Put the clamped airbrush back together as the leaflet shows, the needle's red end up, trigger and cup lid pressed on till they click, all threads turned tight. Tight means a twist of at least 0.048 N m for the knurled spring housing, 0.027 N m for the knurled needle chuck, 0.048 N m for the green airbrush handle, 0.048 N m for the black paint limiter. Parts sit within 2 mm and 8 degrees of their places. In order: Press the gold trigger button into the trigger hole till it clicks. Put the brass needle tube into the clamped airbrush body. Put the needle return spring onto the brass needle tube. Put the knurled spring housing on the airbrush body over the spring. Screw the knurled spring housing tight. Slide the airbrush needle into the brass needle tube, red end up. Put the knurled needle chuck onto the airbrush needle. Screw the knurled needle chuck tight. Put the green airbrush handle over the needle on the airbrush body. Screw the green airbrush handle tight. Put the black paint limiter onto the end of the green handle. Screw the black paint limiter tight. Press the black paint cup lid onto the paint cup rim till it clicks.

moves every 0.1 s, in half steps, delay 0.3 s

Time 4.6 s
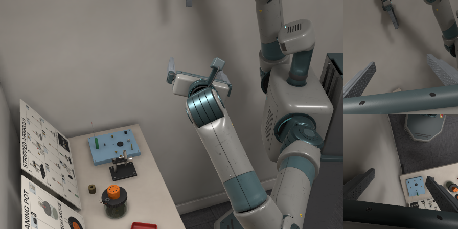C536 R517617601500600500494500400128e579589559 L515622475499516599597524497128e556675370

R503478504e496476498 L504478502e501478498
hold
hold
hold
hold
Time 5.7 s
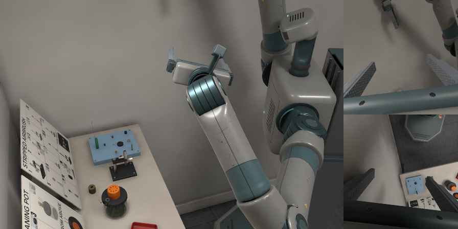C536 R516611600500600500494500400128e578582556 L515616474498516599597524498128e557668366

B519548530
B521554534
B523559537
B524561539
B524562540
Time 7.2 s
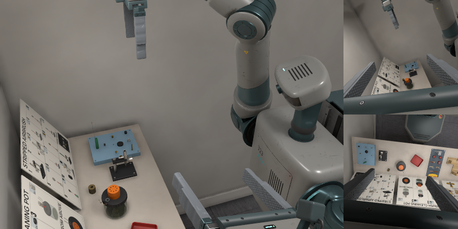C536 R472611475500600501529501404128e546582457 L515616356464516592592524532128e592668272

hold
L502498505
hold
hold
hold
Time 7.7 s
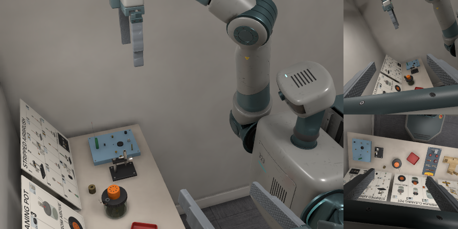C536 R471611471500600500531500405128e546582454 L516616352463516591591524533128e594668269

hold
hold
R510506525497502496500e492502498 L502498505
R520514546495506493500e487502500
R532524574492512485500e478502505
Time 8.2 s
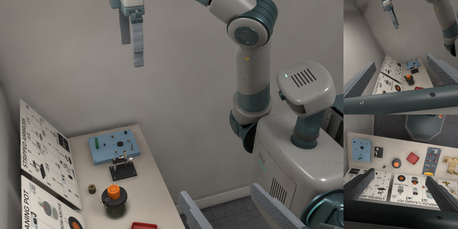C536 R471611470500600500531500405128e546582453 L516616351463516591591524533128e594668269

R543532597489514481500e475500514
R557542611487516478500e480494530
R566546615487518476500e490488542
R574550611488518474500
R579552606490518475500e482494531
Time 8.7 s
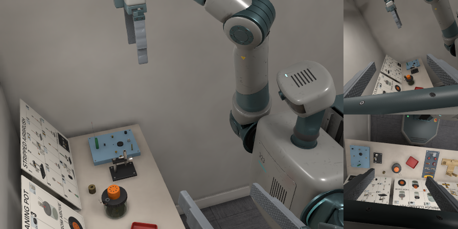C536 R476615481508600495525493403128e543582456 L516616351463516591591524533128e594668269

R585556598491518473500e481496529
R588560593491518473500e483498530
R592562588491516473500e476500522
R598564587493516474500e462506513
R601566579493514474500e444514497
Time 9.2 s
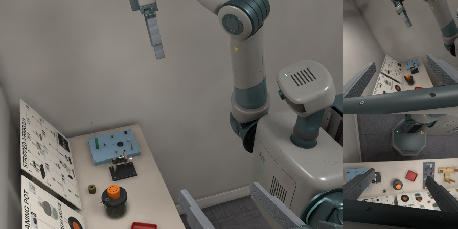C536 R491626503523596484510482402128e541580464 L516616351463516591591524533128e594668269

R605568572493514474500e427524490
R606568566495514473500e411530489
R608568561495514473500e411532498
R608568556496512476500e411532507
R607564551496510476500
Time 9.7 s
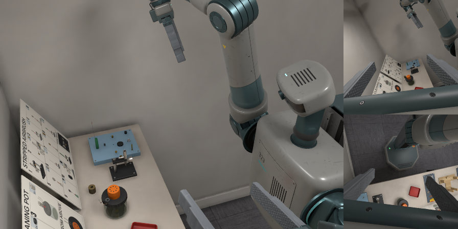C536 R511640518537589475495475403128e531582465 L516616351463516591591524533128e594668269

R591554541496508480500
R570540530499506484500
R544524520
hold
hold
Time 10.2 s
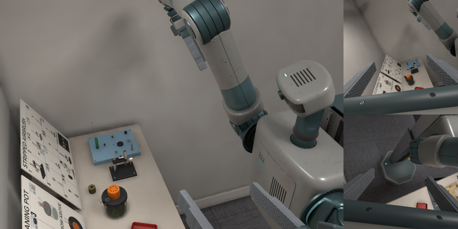C536 R530653528548582468483473405128e519586470 L516616351463516591591524533128e594668269

hold
hold
hold
hold
hold
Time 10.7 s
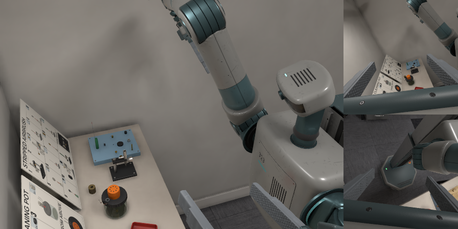C536 R534655530550580468481474405128e518586470 L516616351463516591591524533128e594668269

R502500505
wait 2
R502498505e503496504 L503496504
R502490505e503488504 L503488504e498492499
R503480504e501478503 L503478504e498480499
R503468504e499468502 L501464503e497466501
R503456504e498458499 L501452503e497456501
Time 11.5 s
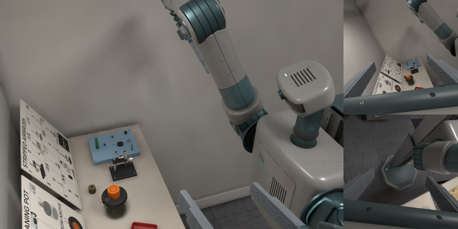C536 R534654530550580468481474405128e518585471 L516616351463516591591524533128e594668269

R501444503e498450499 L501440503e493446501
R501432503e499446497 L503430504e490440502
R501434503e499444497 L503432504e493440501
R503438504e498444499 L503438504e496442500
R503442504e497444501 L500442504e498444499
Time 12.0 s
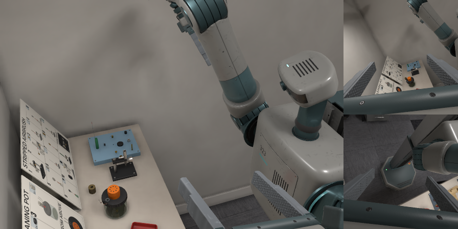C536 R534645530550580468481474405128e519577471 L516606351463516591591524533128e593659269

R503444504e496444500 L500442504e498444499
R501444503e496444500 L500440504e498442499
R501442503e496444500 L503440504e498442499
R501440503e497444501 L503440504e498442499
R503442504e497444501 L503442504e500444500
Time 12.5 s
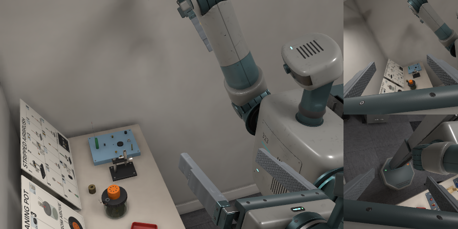C536 R534633530550580468481474405128e519565470 L516594351463516591591524533128e593647269

R503444504e497444501 L503442504e498444499
R503444504e497444501 L503440504e498444499
R500442504e497444501 L503440504e497442501
R500442504e497444501 L503440504e497442501
R503442504e496444500 L502440505e497442501
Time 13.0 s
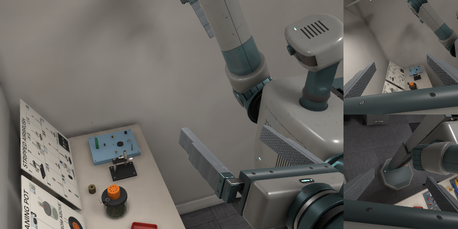C536 R535621530550580468481474405128e519553470 L516583351463516591591524533128e593635269

R503442504e496444498 L500440504e497442501
R503444504e496444498 L500442504e498444499
R501444503e498444499 L503442504e500444500
R501444503e498444499 L503442504e498444499
R503446504e496444500 L503444504e500444500
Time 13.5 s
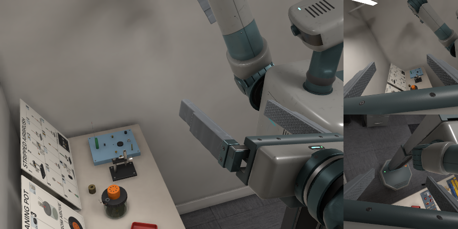C536 R534609530550580468481474405128e519542471 L516571351463516591591524533128e593624269

R503452504e495444502 L503452504e504448500
R503464504e495454502 L503462504e505458498
R503478504 L503476504e503474499
hold
hold
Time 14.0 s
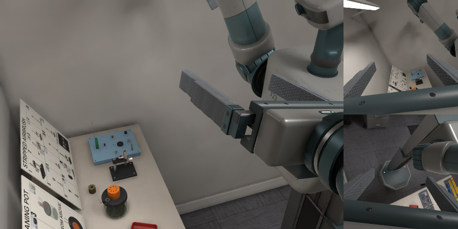C536 R534599530550580468482474405128e519530471 L516561351463516591591524533128e594613269

hold
R504500506499500497500
R511512519495506487500
R523526534491512473500 L502496505
R547532550487520454500e412538597
R565526557486528437500e396556618
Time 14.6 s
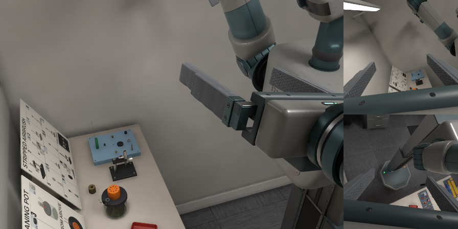C536 R535598530551580468481474405128e517529472 L516560351463516591591524533128e594612269

R578500545488534425500e394568615
R581470525493536420500e400574598
R567434495495538420500e411574567
R544410470497538420500
R509398446497538425500e397602514
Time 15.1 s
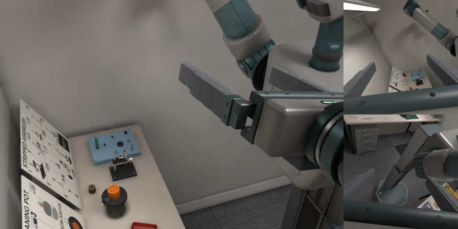C536 R545602539569554452456478413128e498539493 L516559352463516591591524533128e594612269

R476396432497538429500e377632495
R441406421498540436500e368662486
R417420416499540444500e373684486
R404442419502538452500e384708496
R402460422502536461500e400722508
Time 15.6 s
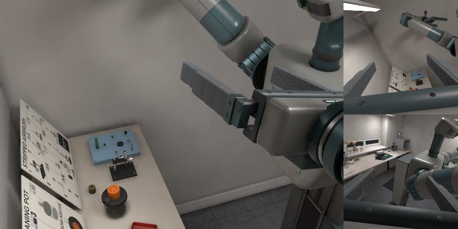C536 R550585531571515431430507429128e478560497 L516559351463516591591524533128e594612269

R400480428504534466500e420734525
R394494430504534470500e444736537
R386508432504534473500e467730544
R377524432508534475500e489728553
R372538434510536476500e510722561
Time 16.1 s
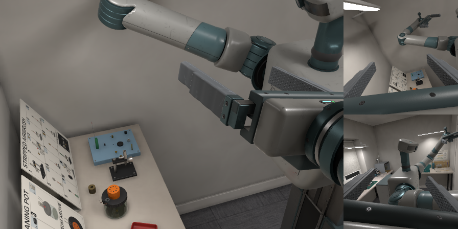C536 R531574515553497415420532449128e458602500 L516559351463516591591524533128e594612269

R369554439511536479500e530708566
R373566446512538481500e545690567
R376580452514538485500e557674569
R382590459515536487500e567656567
R387600466519536489500e573642565
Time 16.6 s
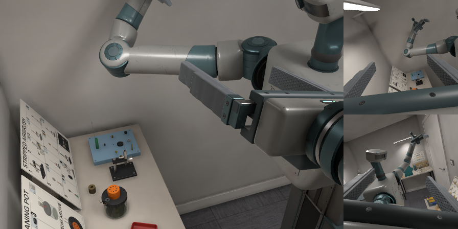C536 R506580501531496405417548471128e460645512 L516559351463516591591524533128e594612269

R390606474520536492500e581630567
R397614482521534493500e593622578
R402620489522534495500e607612587
R411626498522532495500e620602595
R417630506524532496500e629586600
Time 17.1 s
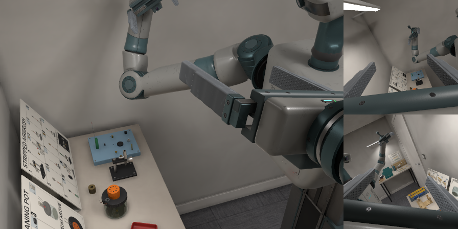C536 R482599493507506400418557498128e475674526 L516559351463516591591524533128e594612269

R423634515526532497500e634570603
R428636523527532500500e639554603
R436638531529530501500e643538603
R443640539530530502500e644520601
R452640548533530501500e630514580
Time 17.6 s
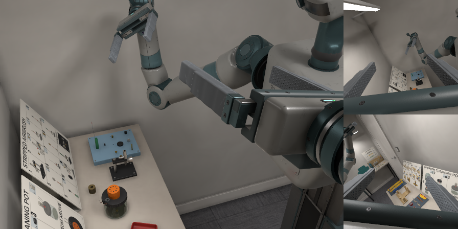C536 R464625493486522404422558525128e500691546 L516559351463516591591524533128e594612269

R459640556533530501500e607520551
R465638565533528501500
R472636571533528501500
R479632579536528500500e588520521
R488628588536528500500e597508530
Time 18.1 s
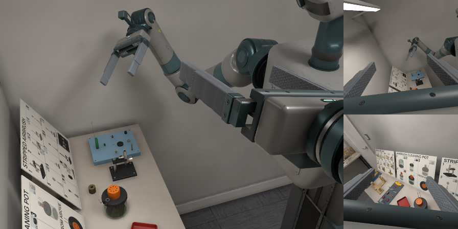C536 R453654502467542415430549551128e524696560 L516559352463516591591524533128e594612269

R497624597538528499500
R506620601537526498500
R514614607538526496500
R521608611538526495500
R531600618538528495500
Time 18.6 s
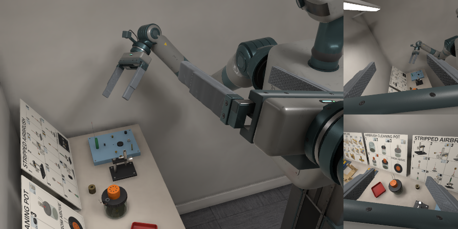C536 R449680518453560435442534574128e543700564 L516559351463516591591524533128e594612269

R540594618538526495500
R545584616537526494500
R549572609533524492500
R545558594529520492500
R537542574523516494500e545502495
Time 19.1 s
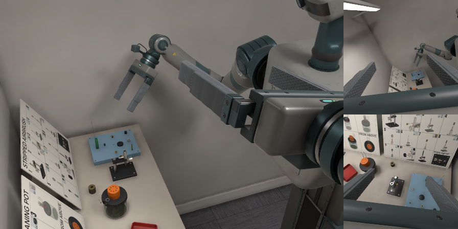C536 R453702541446575462457514589128e560702565 L516559351463516591591524533128e594612269

R525526548
hold
hold
hold
hold
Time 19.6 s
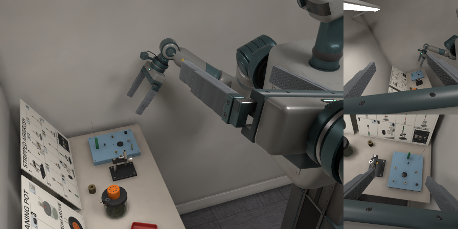C536 R461712557446582481468501595128e569702564 L516559351463516591591524533128e594612269

hold
hold
hold
R502498496
hold
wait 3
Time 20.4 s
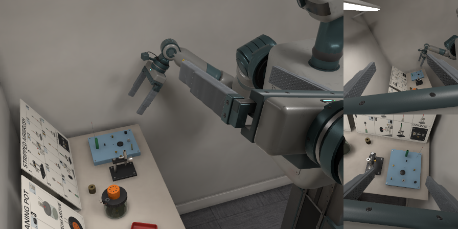C536 R461712557446582482469500595128e569702564 L516559351463516591591524533128e594612269

R490518493502500496483
R477538484504500488460
R461568471506500479460
R449590463510500467460
R443608458513500460466e389482512
R441614457517500453471e369480504
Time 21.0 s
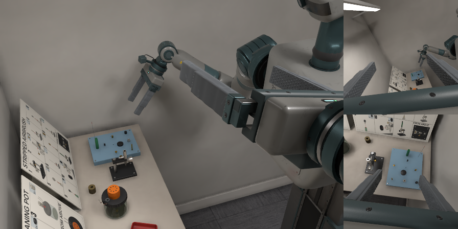C536 R458717555450585483469500595083e565702565 L516559351463516591591524533128e594612269

R444616459518500451500e357482491
R446614460518500451500e354480479
R452612463516500454500e361474478
R456608467515500461500e376480465
R469592478512500472500e409494464
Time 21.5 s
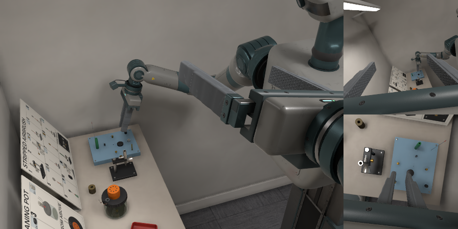C536 R446741546480598492469501595024e540698565 L516559351463516591591524533128e594612269

R482572487506500483500
R493544492
hold
hold
hold
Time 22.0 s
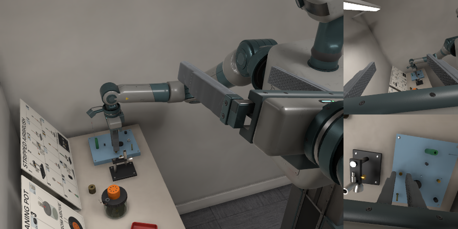C536 R439759541500600500469500595024e523697559 L516559351463516591591524533128e594612269

hold
hold
R501504503
R501510503
R503516504
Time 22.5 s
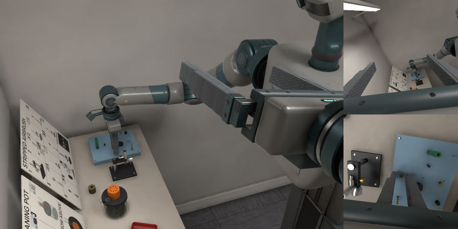C536 R439760541500600500469500595024e522697558 L516559351463516591591524533128e594612269

R502518501
R502516501
R502512501
hold
hold
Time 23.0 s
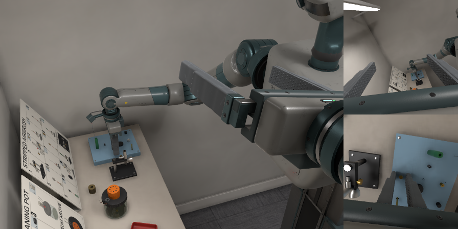C536 R439763541500600500469500595024e523698558 L516559351463516591591524533128e594612269

hold
R502498501500500500476
hold
hold
hold
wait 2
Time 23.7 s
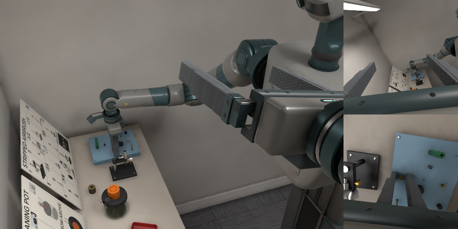C536 R439764541500600500469500595024e523698558 L516559351463516591591524533128e594612269

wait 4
R502474501
R500450500499500506500
R502422496491500527500e549494531
R506408487483500547500e600510536
R521410481477500564500e650538521
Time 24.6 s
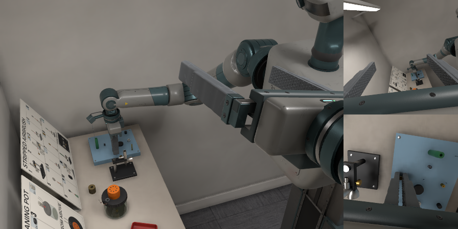C536 R439760541499600500469500595008e523697559 L516559351463516591591524533128e594612269

R532422476474500574500e684556498
R545444473474500579500e707568469
R551462474474500579500e717568441
R554478473473500581500e719562415
R553486475473502581500e711548399
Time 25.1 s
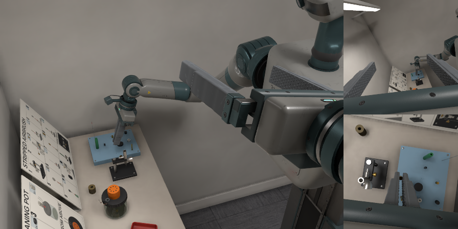C536 R443745537460590485468501595008e551704562 L516559352463516591591524533128e594612269

R555494476476502580500e688538390
R554498478478504576500e661520401
R547504481480504568500e626504426
R543508486481506555500e591504434
R537514489483506547500e559516422
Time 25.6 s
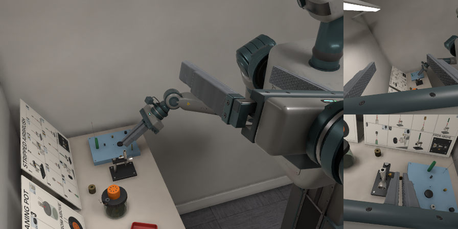C536 R453743530421553471466501594008e591713544 L516559351463516591591524533128e594612269

R535516488486504542500e535536390
R528520480485502544500e507554356
R521522470487502545500
R504516469488502538500
R488508474493502528500
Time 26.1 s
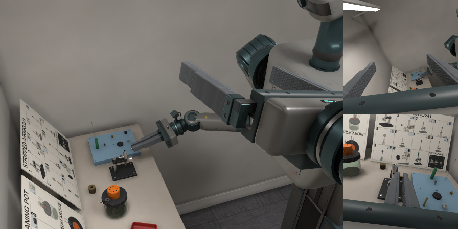C536 R460745526407520468468501595008e603718526 L516559351463516591591524533128e593612269

R480502486
R484500492498500508500
R490500497
hold
hold
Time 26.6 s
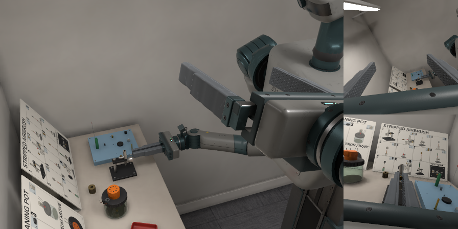C536 R459748521405501468468500595008e597725508 L516559351463516591591524533128e594611269

hold
hold
hold
hold
hold
R502500505
